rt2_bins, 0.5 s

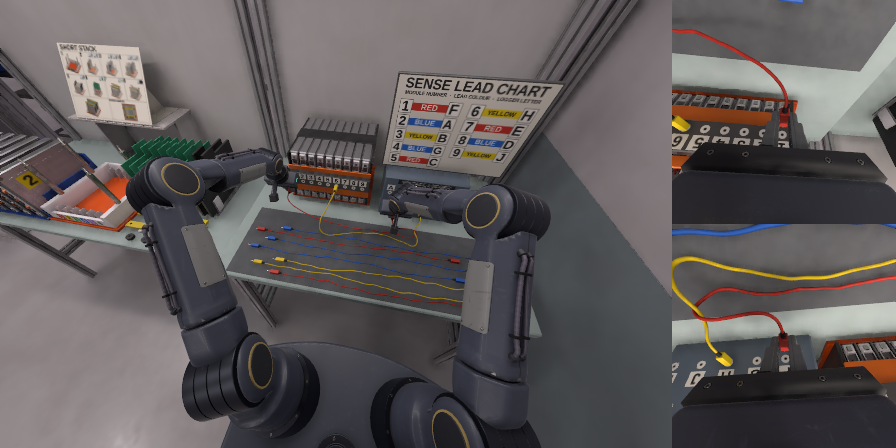R 676 -85 61, 48 0 -88, 0 100 0, 12. L 675 329 130, 48 0 -88, -1 100 0, 12. Base. Camera 50 17 717, 63 13 -77, 20 -98 0

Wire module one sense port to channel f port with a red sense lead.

0 147 127 128 128 124 129 255 145 129 128 128 126 128 255 128 128 128
